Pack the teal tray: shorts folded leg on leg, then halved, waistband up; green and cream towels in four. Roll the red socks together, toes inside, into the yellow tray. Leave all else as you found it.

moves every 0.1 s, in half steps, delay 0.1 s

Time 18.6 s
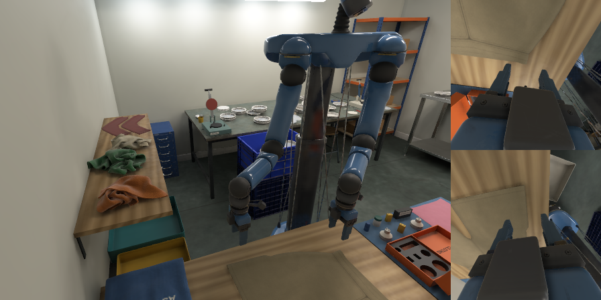C526 R509683430500600500463500593062e550623499 L610686437500600500467500594061e653620504

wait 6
R500504500 L500504500
R500514500e500516500 L500514500e500516500
R500528500e500534500 L500528500e500534500
R501542502e500544500 L501544502e500544500
R500552500e500542500 L500552500e500542500
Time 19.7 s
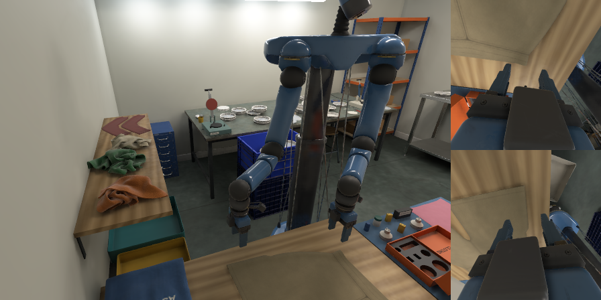C526 R510687430500600500463500593062e550626499 L610690437500600500467500594061e653623504

R500550500e500540500 L500550500e500540500
R500544500e500540500 L500542500e500540500
R500540500e500540500 L500540500e500540500
R501538502e500540500 L500538500e500540500
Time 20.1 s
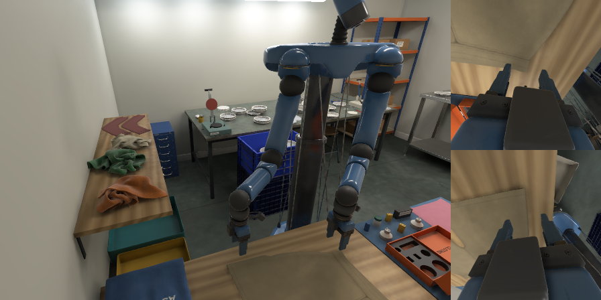C526 R509698430500600500463500593062e550636499 L610701437500600500467500594061e653632504

R500536500e500540500 L500536500e500540500
R500534500e500540500 L500534500e500542500
R500526500e500542500 L500528500e501542502
R501514502e501526502 L500514500e501526502
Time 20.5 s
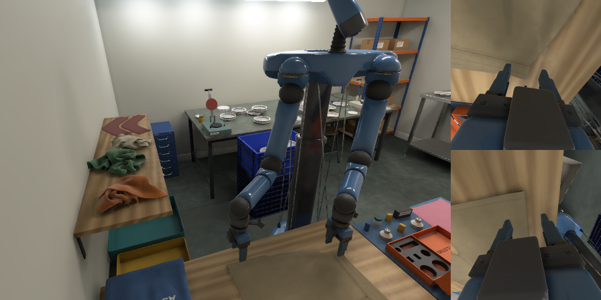C526 R509707430500600500463500593062e550645499 L610709437500600500467500594061e653641504

L501502502
hold
hold
hold
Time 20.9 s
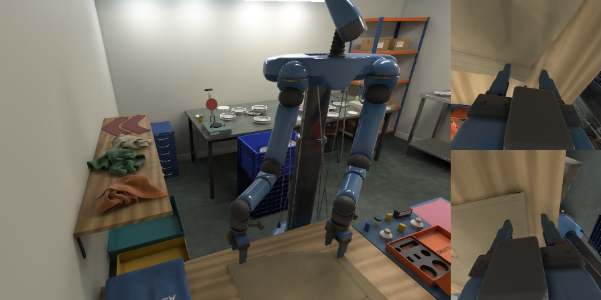C526 R510708430500600500463500593062e550648499 L610711437500600500467500594061e653645504

R497504492 L504504495
R496510486500502500500 L511506491500498500500
R496516479 L516510488
R493518471500504500500 L521512484500496500500
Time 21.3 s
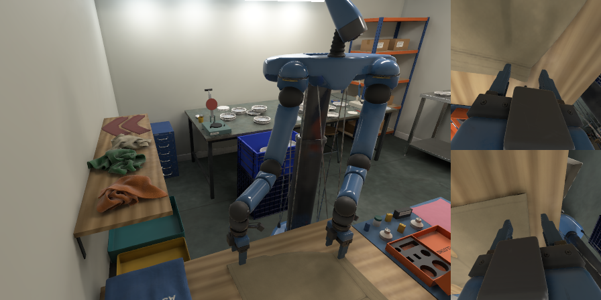C526 R509709428500600500463500593062e549647497 L611711436500600500466500594061e653645503

R492518469 L523512480
R492518469500504500500 L521514482500498500500
R494516475 L517512486500498500500
R496510483498502501500 L512506490500498500500
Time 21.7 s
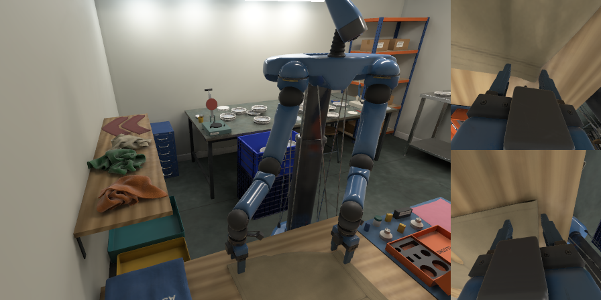C526 R508714422500600501466499594062e546640490 L615714432500600500464500593061e655643501

R499504491
hold
L501500502
hold
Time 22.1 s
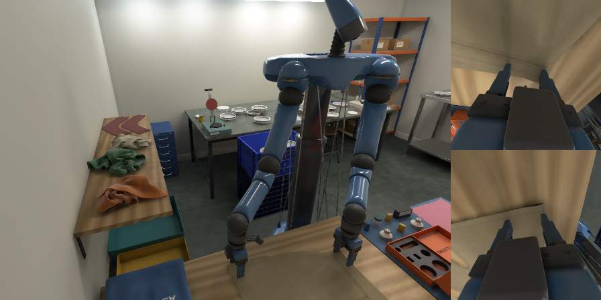C526 R507715419500600500467500594062e545637487 L617715431500600500464500593061e655643500

R500502500 L500502500
R501512497 L500508500
R500518496 L500512500
R501516497
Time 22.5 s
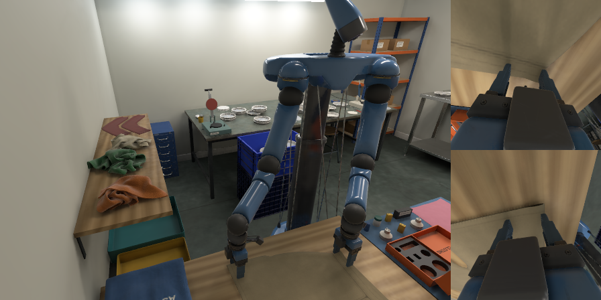C526 R507716419500600500467500594062e545636486 L617716431500600500464500593061e655643500

R499508498
R500506500500500500497 L500500500
R500504500 L501502502
R501506502 L500504500
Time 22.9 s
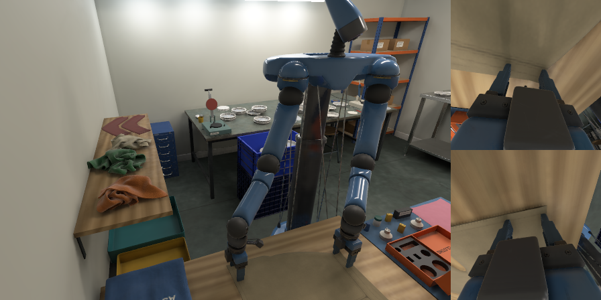C526 R507719418500600500467500594062e544634484 L617717431500600500464500593061e655642499

hold
L499502498
L500504500
R501508502
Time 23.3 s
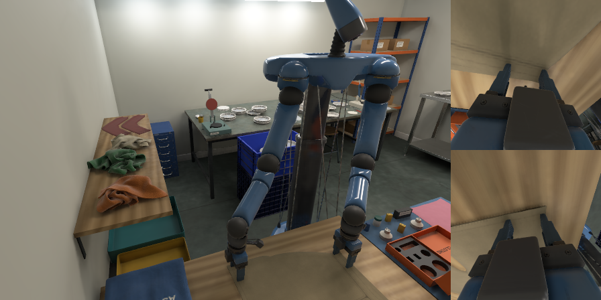C526 R507719418500600500467500594059e544633484 L617718431500600500464500593061e655642499

L500504500
R501506502 L500504500500500500497
L499502498500500500509
hold
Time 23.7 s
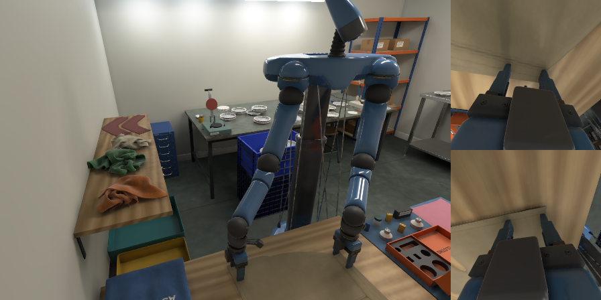C526 R507719418500600500467500594059e543633484 L617719431500600500464500593061e655642499

hold
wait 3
L498504501
L498508501
L500508500
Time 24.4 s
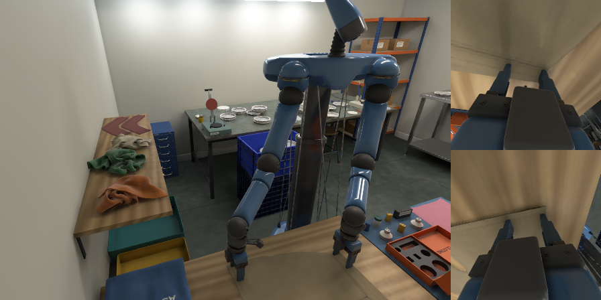C526 R507719418500600500467500594059e543633484 L617719431500600500464500593060e655642499

hold
R501508502
L500506500
R501508502502500499494 L500506500502500499492
hold
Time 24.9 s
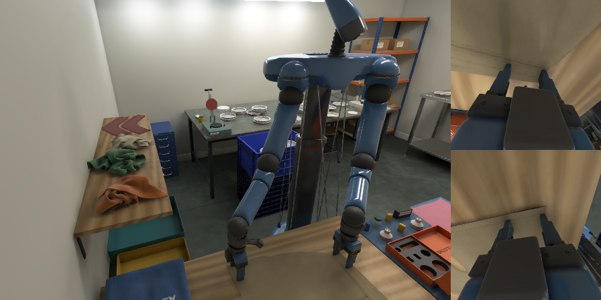C526 R507719418500600500467500594059e543633484 L617719431500600500464500593060e655642499

R499508503502500499494 L500506500500500500492
hold
hold
hold
R499506503500500500493 L500506500500500500494
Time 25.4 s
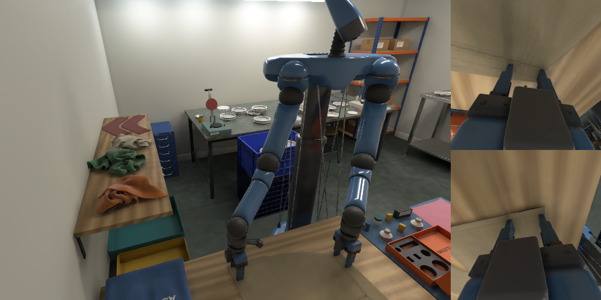C526 R507719418500600500467500594053e543632484 L617719431500600500464500593052e655642499

R499508503
hold
R501508502503500501500
R501508502503500501494 L500508500502500499493
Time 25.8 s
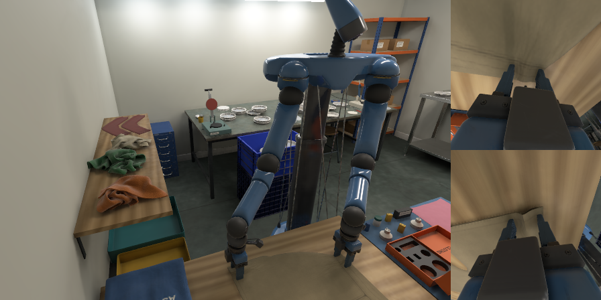C526 R507719418500600499467501594047e543633484 L617719431500600499464501593047e655642499

hold
hold
L501506502
R500508504502500499493 L501506502500500500494
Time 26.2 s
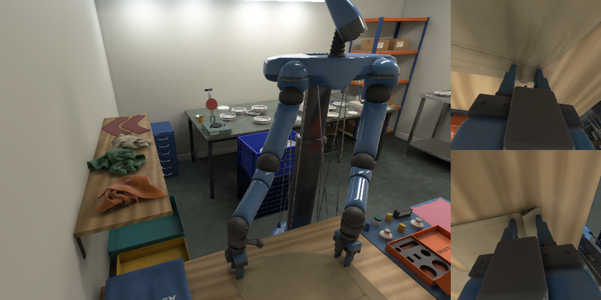C526 R507719418500600500466500594041e543633484 L617719431500600500464500593040e655641498

hold
hold
R499510503 L500508500
R499510503501500502494 L500508500502498499494
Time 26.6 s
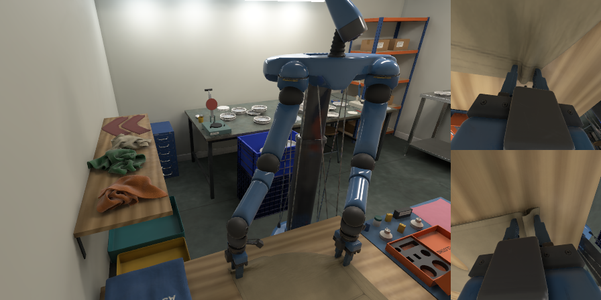C526 R507719418500600500466501594034e543633484 L617719431500600499464500593034e655642499

hold
L501508502500500500500
hold
R500508504502500499494 L501508502502500499493
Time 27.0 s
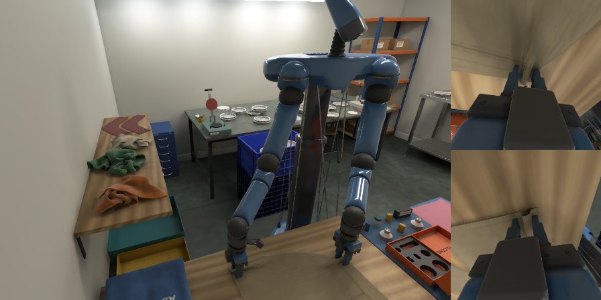C526 R507719418500600499466501594029e543633484 L617719431500600499463501593029e655642499

L501508502502500499500
hold
L501506502
R499510503502502499493 L501506502500500500494
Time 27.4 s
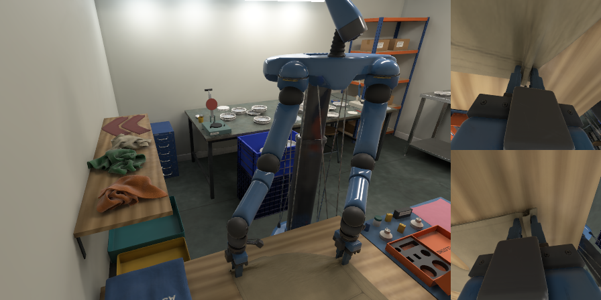C526 R507719418500600499466501594023e543633484 L617719431500600500463500593022e655642499

hold
L500508500502500499500
R499508503501500502500
R499508503501500502493 L500508500502500499493
